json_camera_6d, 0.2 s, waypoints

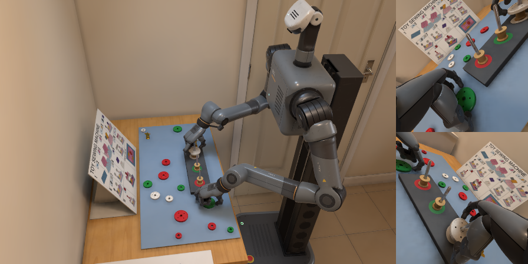R -19 92 1679, 0 77 64, -86 33 -40, 35, tips 18 11 111, 27 81 111, 6 45 65, -13 42 58. L 44 304 1482, 0 78 62, 99 8 -9, 38, tips 17 -9 116, 27 -84 117, 6 -44 75, -13 -40 67. Base. Camera 1181, 2 -78 -63
{"right": {"position": [-0.019, 0.092, 1.679], "rotation": [0.517, 0.547, -0.658, -0.856, 0.328, -0.400], "gripper": 0.035, "thumb": [0.018, 0.011, 0.111], "index": [0.027, 0.081, 0.111], "middle": [0.006, 0.045, 0.065], "ring": [-0.013, 0.042, 0.058]}, "left": {"position": [0.044, 0.304, 1.482], "rotation": [0.116, -0.616, 0.779, 0.993, 0.076, -0.088], "gripper": 0.038, "thumb": [0.017, -0.009, 0.116], "index": [0.027, -0.084, 0.117], "middle": [0.006, -0.044, 0.075], "ring": [-0.013, -0.040, 0.067]}, "base": [0.000, 0.000, 0.000]}

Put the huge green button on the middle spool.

{"right": {"position": [-0.019, 0.088, 1.676], "rotation": [0.517, 0.547, -0.658, -0.856, 0.327, -0.400], "gripper": 0.037, "thumb": [0.018, 0.010, 0.114], "index": [0.027, 0.083, 0.115], "middle": [0.006, 0.045, 0.065], "ring": [-0.013, 0.041, 0.059]}, "left": {"position": [0.045, 0.310, 1.487], "rotation": [0.116, -0.616, 0.779, 0.993, 0.075, -0.088], "gripper": 0.032, "thumb": [0.017, -0.013, 0.109], "index": [0.027, -0.079, 0.110], "middle": [0.006, -0.044, 0.075], "ring": [-0.013, -0.041, 0.067]}, "base": [0.000, 0.000, 0.000]}
